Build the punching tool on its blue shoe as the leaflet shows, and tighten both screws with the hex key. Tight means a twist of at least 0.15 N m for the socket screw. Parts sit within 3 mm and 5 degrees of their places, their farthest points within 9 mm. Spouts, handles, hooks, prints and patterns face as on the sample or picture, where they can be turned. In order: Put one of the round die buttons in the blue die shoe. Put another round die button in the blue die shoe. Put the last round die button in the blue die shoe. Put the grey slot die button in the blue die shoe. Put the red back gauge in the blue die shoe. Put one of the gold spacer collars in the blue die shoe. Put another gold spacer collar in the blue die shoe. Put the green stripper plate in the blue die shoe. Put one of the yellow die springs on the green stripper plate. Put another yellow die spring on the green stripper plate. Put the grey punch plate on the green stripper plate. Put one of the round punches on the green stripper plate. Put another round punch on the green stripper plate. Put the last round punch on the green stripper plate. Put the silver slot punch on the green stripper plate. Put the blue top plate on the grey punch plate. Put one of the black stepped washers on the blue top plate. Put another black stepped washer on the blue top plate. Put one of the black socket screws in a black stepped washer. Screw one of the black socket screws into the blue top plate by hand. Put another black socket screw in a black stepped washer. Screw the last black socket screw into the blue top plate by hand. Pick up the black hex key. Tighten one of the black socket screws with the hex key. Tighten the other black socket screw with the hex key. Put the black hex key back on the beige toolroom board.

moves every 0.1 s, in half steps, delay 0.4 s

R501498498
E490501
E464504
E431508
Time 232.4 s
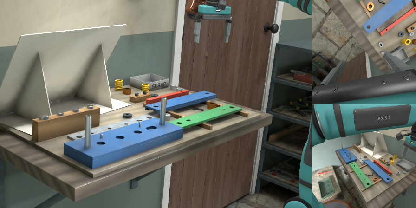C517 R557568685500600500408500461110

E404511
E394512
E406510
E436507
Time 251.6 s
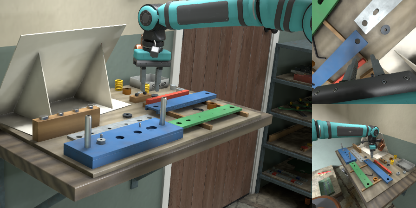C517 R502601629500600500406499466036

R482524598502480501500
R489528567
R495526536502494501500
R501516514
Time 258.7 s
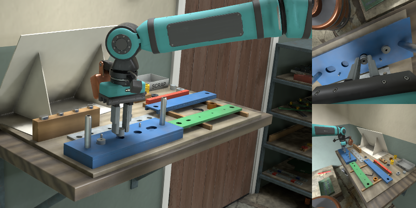C517 R485607540500600500421500439021

hold
hold
hold
R501488498
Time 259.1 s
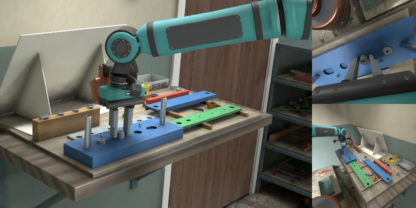C517 R485609540500600500421500439031

R501480498
R503474500
R503476500
R503484500
hold
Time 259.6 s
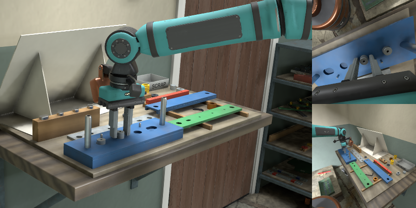C517 R485608540500600500421500439030

hold
R501496498500500500470
hold
hold
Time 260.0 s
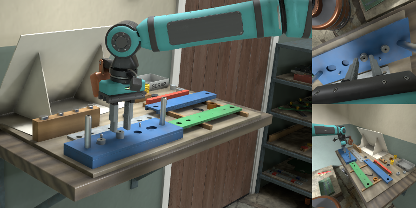C517 R485605540500600500421500439030

R503498500
R503502500
R503508500
R503514500
R503516500
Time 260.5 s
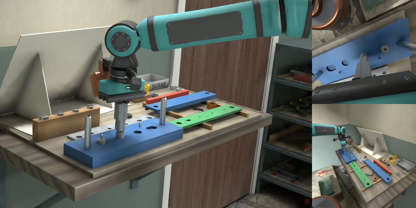C517 R485605540500600500421500439000

R504520498
R501522498
R501522498
hold
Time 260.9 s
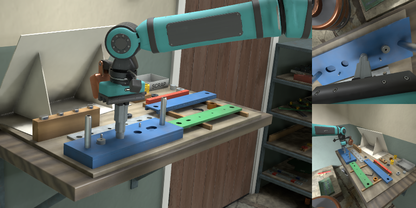C517 R485606540500600500421500439000

hold
R501502498
R503482500
R504452505
R509426517
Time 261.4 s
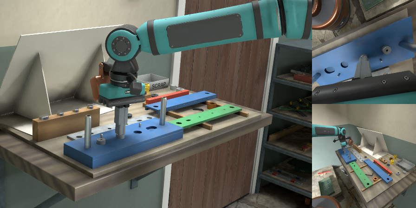C517 R485607540500600500421500439000

R518434552
R527460589
R532488616500502500500
R536500624500504500536
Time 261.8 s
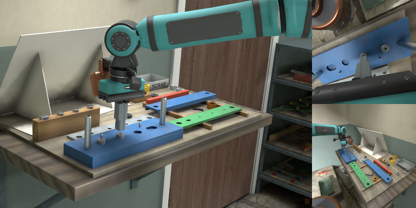C517 R485601541500600500421500439000

R535506625
R536508625
R535510626502502501500
R536510626
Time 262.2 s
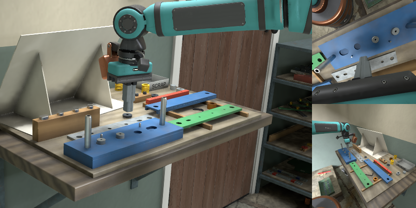C517 R490597560500600499420500440005

R536510626503502500500
R535508625503502500500
R535508625
R537508626503502500500
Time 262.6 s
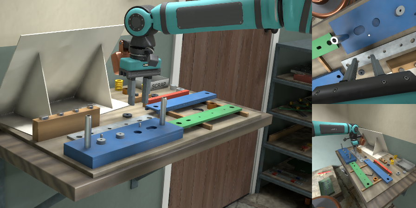C517 R496599583499600499419499441036

R537510627501504498500
R535510626
R535510625
R534508626502502501500
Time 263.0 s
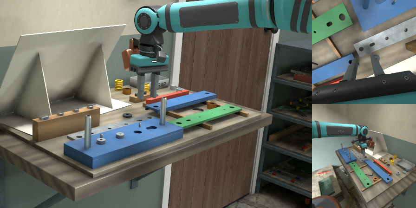C517 R503601607500600499419499442036

R534510626
R535510626503502499500
R535510626503502499500
R536508626
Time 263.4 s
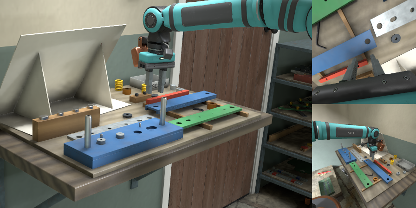C517 R509603630500600499418499443036

R536508625502502501500
R535510624
R535510624501504498500
R536508624
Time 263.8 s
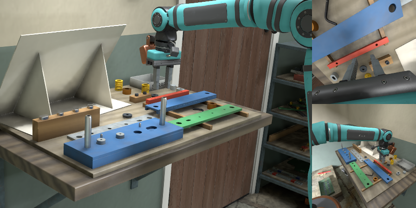C517 R515605653500600500417499444036

R533508617
R530508605502502501500
R523506579
R518502554
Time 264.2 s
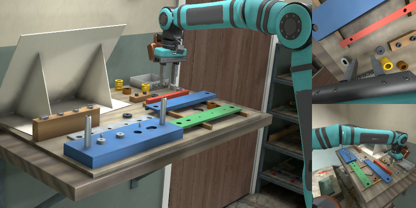C517 R521607677500600499416500446036

R510498525
hold
hold
hold
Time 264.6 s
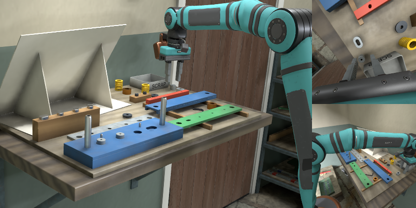C517 R525609693500600500415499447036

hold
R501506498
R499514497
R499524497
R501526498
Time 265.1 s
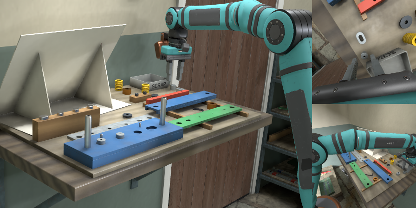C517 R526609694500600500415500447036

R501524498
R501516498
R501508498
hold
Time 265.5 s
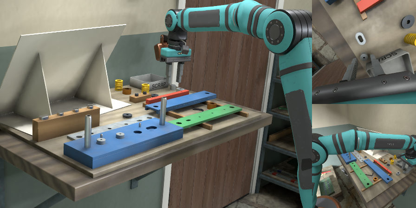C517 R526612694500600500415500447036

hold
R503498499500500500464
hold
hold
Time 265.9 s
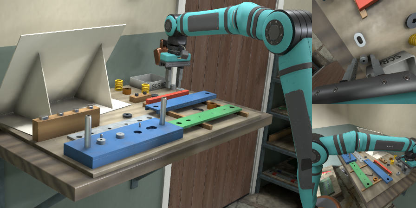C517 R525615694500600500415500447036

hold
hold
hold
R501482498
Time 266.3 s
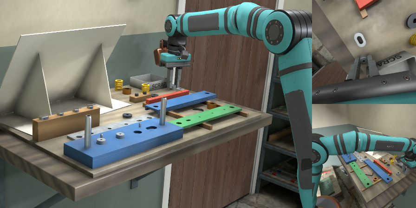C517 R526615694500600500415500447021

R498466492
R494446465
R489438434500498500500
R484450405
R479470387500498500500
R475488380
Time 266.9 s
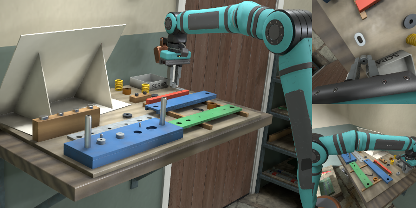C517 R525611692500600500415500447021

R475492377500498500500
R476492378
R477492378499496502500
R477492378
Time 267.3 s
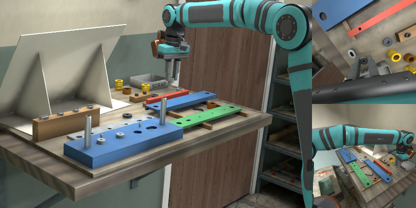C517 R521604673500600500416500446021

R477492379
R478492379498498499500
R478492379
R477492378
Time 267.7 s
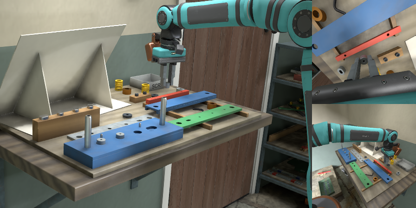C517 R516604651500600501417500444021

R477492378499498502500
R477492378499496502500
R478492378
R478492379
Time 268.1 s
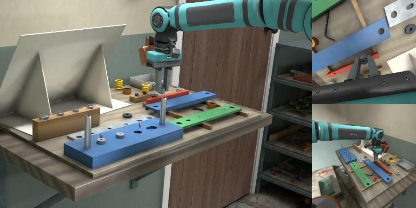C517 R512603628501600500418501443021

R477492378499498502500
R477492378
R477492378497498500500
R478492378498498499500
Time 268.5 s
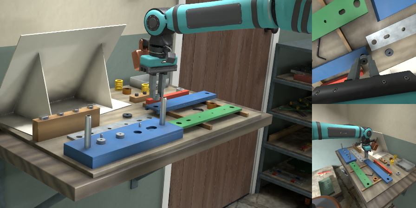C517 R507602606500600501419500442021

R478492377
R476492378499496502500
R476494381
R479502387
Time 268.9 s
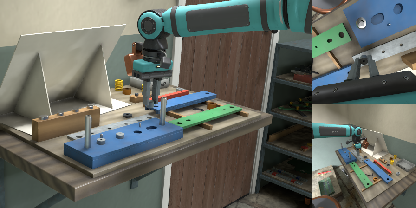C517 R503601583500600500420500441021

R482514401
R487522432498498499500
R494524462
R498516486
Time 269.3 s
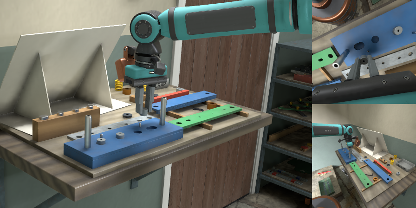C517 R498601561500600501421500439021

R501506496
hold
hold
R501504498
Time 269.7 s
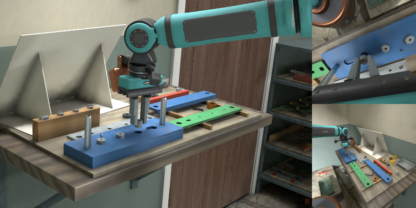C517 R496605552501600500421500439021

R502512501
R502516501
R503514500
R501508498500500503500
R501506498500500503510
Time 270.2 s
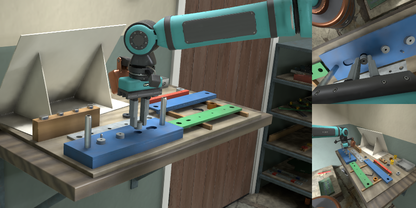C517 R496606552500600500421500439021

R501506498500500500509
R501504498500500500500
R503498500
hold
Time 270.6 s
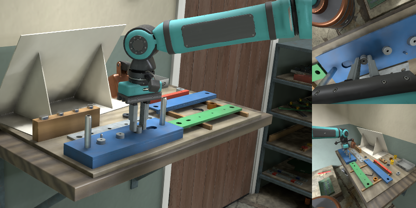C517 R496608552500600500421500439021

R503488500
R503480500
R503474500
R503474500
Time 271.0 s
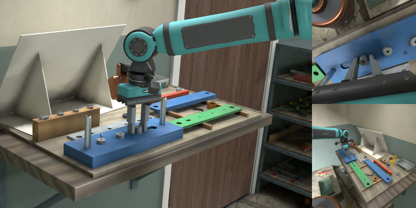C517 R496609552500600500421500439030

R501482498
hold
hold
R503498500500500500470
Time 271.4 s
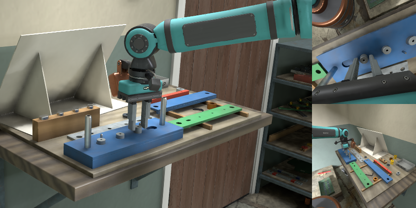C517 R496606552500600500421500439030

hold
hold
hold
hold
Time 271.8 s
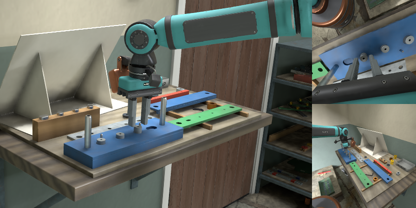C517 R496605552500600500421500439030

R502504497
R501510498
R503516500
R503518500
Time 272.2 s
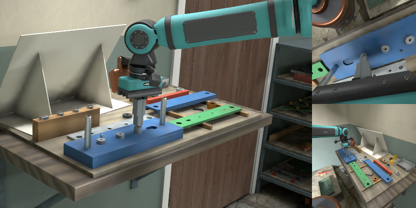C517 R496605552500600500421500439000

R503522500
R501524498
hold
R503520500
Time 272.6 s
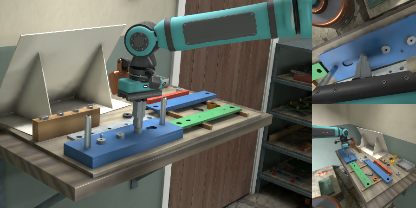C517 R496607552499600500421499439000

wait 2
R503502500
R502484501
R504452505
R508426519
R520434553500498500500
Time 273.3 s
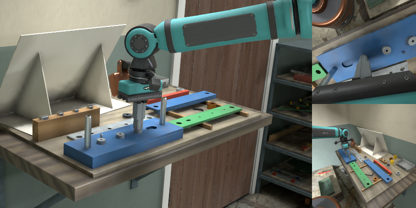C517 R496607552499600500421499439000

R527462589
R533490614500496500500
R536504622500496500536
R538510625
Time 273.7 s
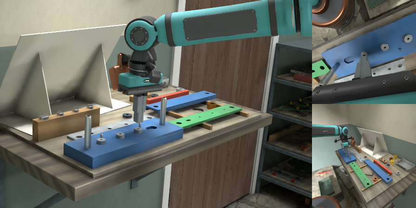C517 R497599554500600500421500438000

R539512624503496500500
R538512624
R538510624503496500500
R538510626
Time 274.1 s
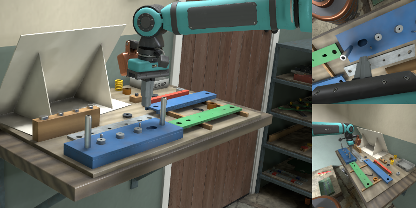C517 R502597575500600499423499437012

R538512626501496498500
R537512626
R536512626503496500500
R537510625502496501500
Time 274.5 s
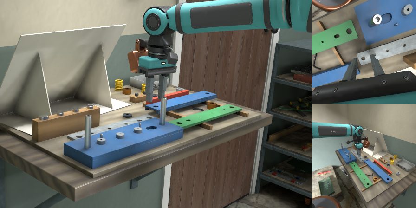C517 R509600598500600499424499435036

R538512624
R537512624503496500500
R538512626
R537510626503496500500
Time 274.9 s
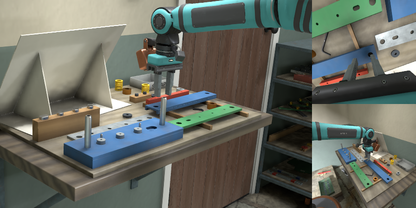C517 R515602621500600499425500433036

R538510624500496500500
R537512625
R536512622501496499500
R534510618
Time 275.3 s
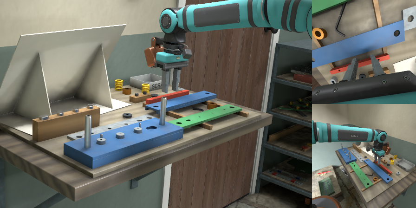C517 R522605644500600500427500432036

R530508607503496500500
R525506580
R517504554
R510500524
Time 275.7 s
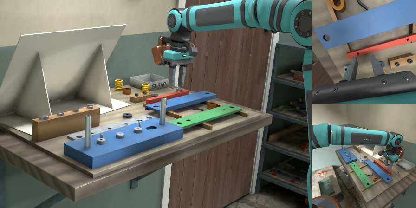C517 R528607667500600499428499430036

R504498510
R501496501500500500500
R501496499
hold
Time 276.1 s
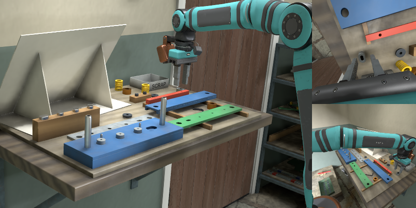C517 R532609682500600500429500429036

hold
hold
R500506497
R500514497
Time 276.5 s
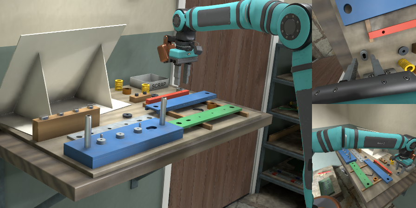C517 R532609682500600500429500429036

R500524497500498500500
R501526499
R501524499
R501518499
hold
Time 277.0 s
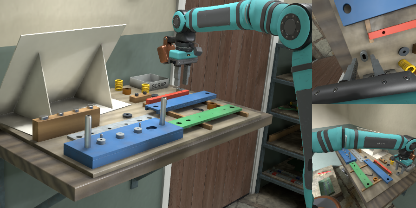C517 R532611682500600500429500429036

hold
R501498499
R501498499500500500464
hold
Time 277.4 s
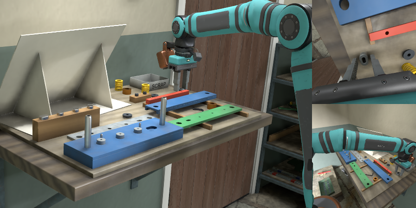C517 R532615682500600500430500429036

hold
hold
hold
hold
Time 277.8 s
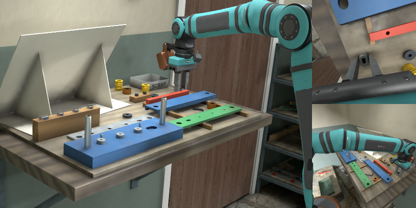C517 R532616682500600500430500429021

R501480499
R501464493500498500500
R495442469501490501500
R488434439500478500500
R481438410500466500500
R477452395500460500500
R477462389500458500500
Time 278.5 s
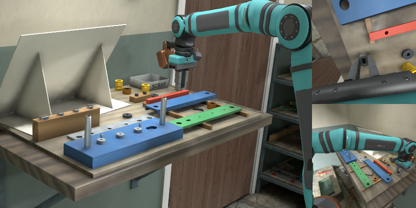C517 R532612682500600500431500428021

R478464387500458500500
R478466388498458501500
R476468387498458501500
R476468387498458501500
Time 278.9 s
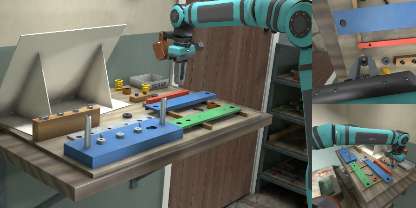C517 R528602665500600500447500415021

R477466385498458501500
R477466386498458500500
R478466388500458500500
R478468388500458500500
